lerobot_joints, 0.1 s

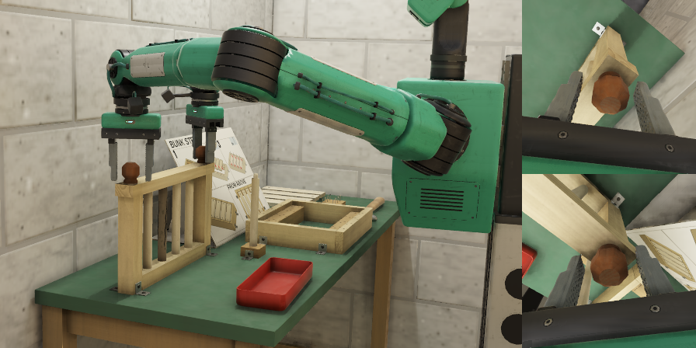R joints 102 21 -90 88 -80 94 -158, 607 -43 242, 0 0 -100, 71 -71 0, 56. L joints 115 43 -112 88 108 -86 148, 648 284 241, 0 0 -100, 95 31 0, 56. Torso joints 585. Camera 69 1591 475, 23 -96 -16, -97 -24 3
{"right_j1.pos": 101.5, "right_j2.pos": 21.3, "right_j3.pos": -90.2, "right_j4.pos": 88.4, "right_j5.pos": -79.6, "right_j6.pos": 94.3, "right_j7.pos": -157.7, "right_grip.pos": 51, "left_j1.pos": 115.1, "left_j2.pos": 43.0, "left_j3.pos": -112.0, "left_j4.pos": 87.7, "left_j5.pos": 108.1, "left_j6.pos": -86.4, "left_j7.pos": 148.4, "left_grip.pos": 51, "t1.pos": 585.3}

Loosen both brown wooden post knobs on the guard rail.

{"right_j1.pos": 101.5, "right_j2.pos": 21.3, "right_j3.pos": -90.2, "right_j4.pos": 88.3, "right_j5.pos": -79.6, "right_j6.pos": 94.3, "right_j7.pos": -157.0, "right_grip.pos": 51, "left_j1.pos": 115.0, "left_j2.pos": 43.0, "left_j3.pos": -111.9, "left_j4.pos": 87.5, "left_j5.pos": 108.1, "left_j6.pos": -86.5, "left_j7.pos": 147.4, "left_grip.pos": 51, "t1.pos": 585.3}
